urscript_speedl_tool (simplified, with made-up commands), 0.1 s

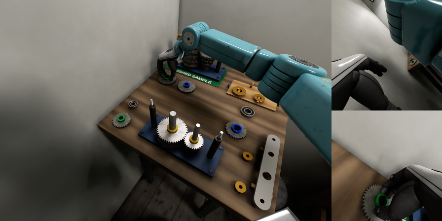R 5 410 545, 0 100 0, -74 0 67, 26, tips 15 24 124, 24 65 125, 6 65 125. L -360 227 -130, 10 88 47, -20 48 -85, 96, tips 15 12 123, 21 -106 124, 4 -106 125. Base. Head -16 50. Camera 433, 0 76 65, 100 0 0

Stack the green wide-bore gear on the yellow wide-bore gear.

right: speedl(in_tool([0.000, 0.000, 0.000, 0.00, 0.00, 0.00]), a=5)
right: rq_move(229)
right: set_thumb([0.005, 0.080, -0.025])
right: set_index([-0.005, -0.040, -0.009])
right: set_middle([0.000, -0.032, -0.014])
left: speedl(in_tool([0.000, 0.000, 0.000, 0.00, 0.00, 0.00]), a=5)
left: rq_move(0)
left: set_thumb([0.000, 0.000, 0.000])
left: set_index([0.000, 0.000, 0.000])
left: set_middle([0.000, 0.000, 0.000])
set_base([0.000, 0.000, 0.00])
set_head([0.00, 0.00])
